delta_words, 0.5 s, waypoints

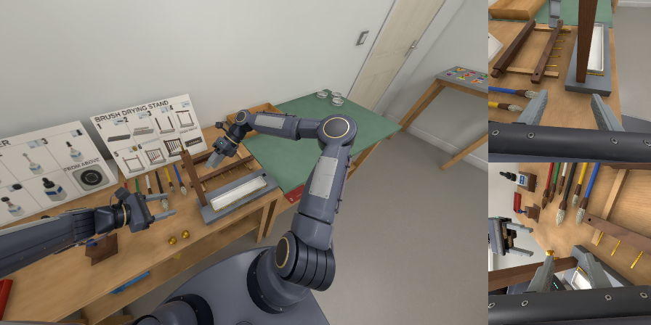R -132 505 428, -62 63 -46, 31 74 59, 45. L -266 524 266, 62 57 54, 60 10 -79, 64. Base. Camera 1502, 0 75 66, 100 0 0

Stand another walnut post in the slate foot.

R left 27 down 15 away 63 tipnear 25 cw 26 tipright 16 L down 1 B500500500
